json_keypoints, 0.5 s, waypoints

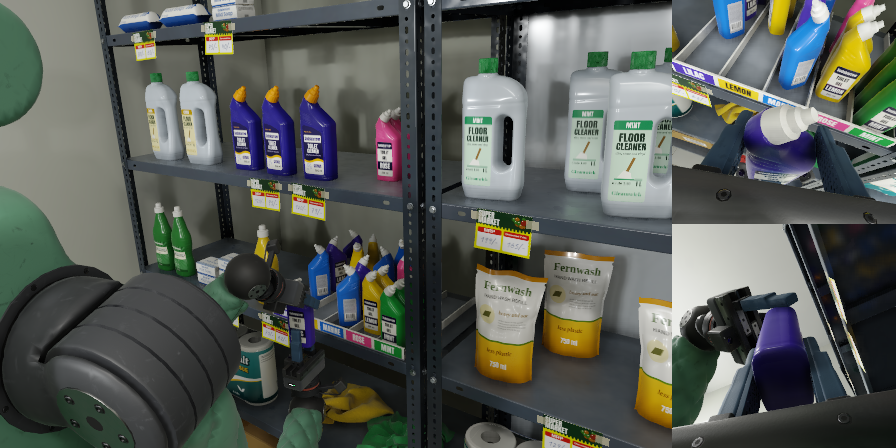R 724 -27 66, 0 0 100, 100 -5 0, 36. L 734 -28 131, 80 -9 -59, -11 -99 0, 56. Base. Camera -236 -583 642, 86 41 -29, 41 -91 -6
{"right": {"points": [723.5, -26.8, -54.0, 695.9, -25.7, 66.1, 752.1, -28.6, 65.8]}, "left": {"points": [638.0, -17.8, 202.2, 730.1, -66.2, 131.2, 738.4, 9.8, 131.4]}, "base": [0.0, 0.0, 0.000]}

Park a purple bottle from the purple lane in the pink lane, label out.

{"right": {"points": [723.7, -26.4, -55.6, 686.6, -24.8, 64.5, 761.6, -28.6, 64.2]}, "left": {"points": [638.2, -17.1, 201.8, 730.8, -60.6, 130.8, 738.0, 5.4, 130.9]}, "base": [-0.1, 0.0, 0.000]}
